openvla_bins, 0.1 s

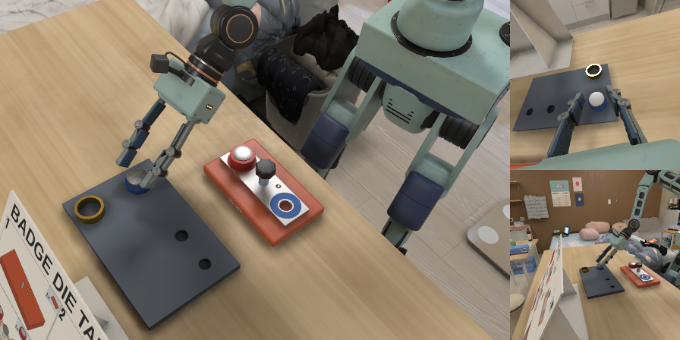R -195 -7 868, -57 81 14, -72 -58 39, 52. Camera 751, 8 -62 -78

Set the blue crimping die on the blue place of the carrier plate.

127 129 129 128 128 128 96
